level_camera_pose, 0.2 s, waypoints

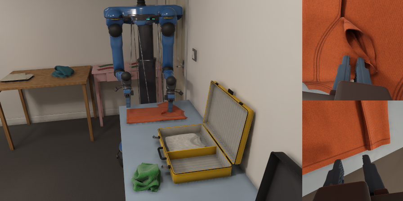R -199 753 1644, 4 92 -39, 8 -39 -92, 36. L 114 805 1657, -7 95 -32, -12 31 94, 13. Base. Camera 831, -1 40 92, 100 4 0
R450688661504592461508461408036 L529701664493595468488531594013 B500500500

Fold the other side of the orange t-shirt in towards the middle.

R450689665503595468508468406036 L529701671490596473488526596013
